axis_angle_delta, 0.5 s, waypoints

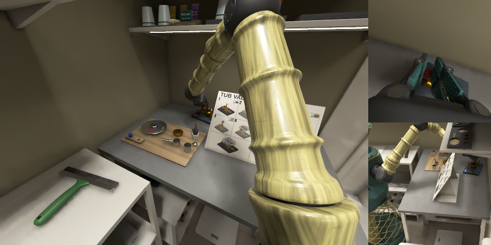R 860 -631 101, 44 -70 -56, -85 -53 1, 19. Base. Head -30 31. Camera 128 -46 494, 74 -43 -52, -51 -86 0

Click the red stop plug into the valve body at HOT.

position: 0.0 0.1 -1.1; rotation: 0.08 0.04 -1.00 0.5; gripper: 0.1
base: 0.0 0.0 0.0
